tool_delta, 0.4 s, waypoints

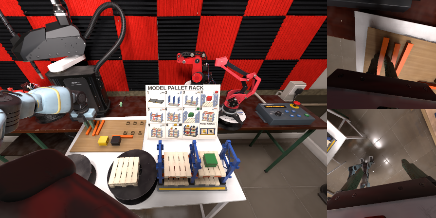R 472 288 -59, 1 100 0, 89 -1 -45, 110. L -435 577 527, 0 100 0, 100 0 0, 19. Base. Head 27 40. Camera 601, 0 64 77, 100 0 0

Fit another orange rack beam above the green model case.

R500500500 L500500500501500500489 B500500500
